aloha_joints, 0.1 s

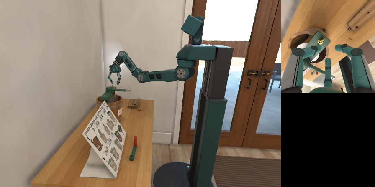R joints 34 70 62 27 -101 149, 603 -290 309, -2 1 -100, -98 -18 2, 44, tips 0 -30 152, 26 15 153, -26 15 152. Torso joints 561. Base. Camera 294 1113 710, 6 -94 -33, -100 -7 1
[0.587, 1.220, 1.085, 0.468, -1.764, 2.595, 0.30, 0.000, -0.030, 0.152, 0.026, 0.015, 0.153, -0.026, 0.015, 0.152, 0.561, 0.000, 0.000, 0.000]

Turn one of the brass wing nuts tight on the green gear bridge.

[0.616, 1.161, 1.167, 0.559, -1.826, 2.498, 0.30, 0.000, -0.030, 0.152, 0.026, 0.016, 0.153, -0.026, 0.015, 0.152, 0.561, 0.000, 0.000, 0.000]
